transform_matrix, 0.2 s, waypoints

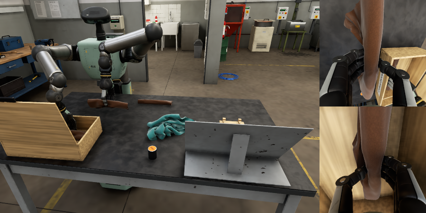R 611 -18 32, -8 1 -100, -100 -4 8, 20, tips 0 -17 143, 23 20 147, 0 21 147, -23 21 147. L 441 155 141, 26 1 -96, 96 3 26, 18, tips 0 16 143, 23 -22 146, 0 -21 146, -23 -19 146. Base. Camera 1438 649 666, -87 -16 -46, -16 99 -3
right matrix: 0.042 -0.996 -0.081 0.611 -0.999 -0.043 0.010 -0.018 -0.013 0.080 -0.997 0.032; gripper: 0.020; thumb: 0.000 -0.017 0.143; index: 0.023 0.020 0.147; middle: 0.000 0.021 0.147; ring: -0.023 0.021 0.147
left matrix: -0.029 0.964 0.264 0.441 1.000 0.028 0.006 0.155 -0.001 0.264 -0.964 0.141; gripper: 0.018; thumb: 0.000 0.016 0.143; index: 0.023 -0.022 0.146; middle: 0.000 -0.021 0.146; ring: -0.023 -0.019 0.146
base: 0.000 0.000 0.000

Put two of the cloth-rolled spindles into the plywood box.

right matrix: 0.042 -0.995 -0.089 0.610 -0.999 -0.043 0.007 -0.018 -0.011 0.089 -0.996 0.033; gripper: 0.005; thumb: 0.000 0.008 0.130; index: 0.023 0.004 0.141; middle: 0.000 0.005 0.141; ring: -0.023 0.005 0.141
left matrix: -0.029 0.964 0.264 0.440 1.000 0.028 0.008 0.155 0.000 0.264 -0.964 0.143; gripper: 0.004; thumb: 0.000 -0.007 0.132; index: 0.023 -0.007 0.141; middle: 0.000 -0.007 0.141; ring: -0.023 -0.005 0.142
